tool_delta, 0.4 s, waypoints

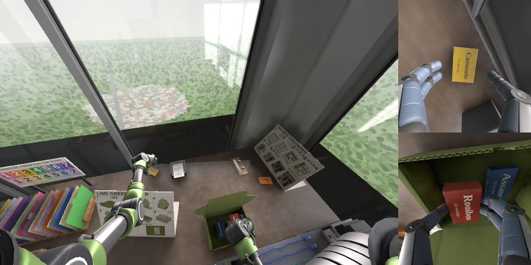R 213 892 194, -7 96 28, -98 0 -22, 50, tips 0 -34 145, 12 33 147, -12 33 147. L -366 906 555, -14 99 6, 38 0 92, 84, tips 0 51 145, 12 -50 147, -12 -51 147. Base. Camera 973, 0 69 73, 100 0 0

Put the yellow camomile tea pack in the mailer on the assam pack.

R515500551500500501486t500509499i500492499m500493499 L496500540500500500485t500492500i500508500m500508500
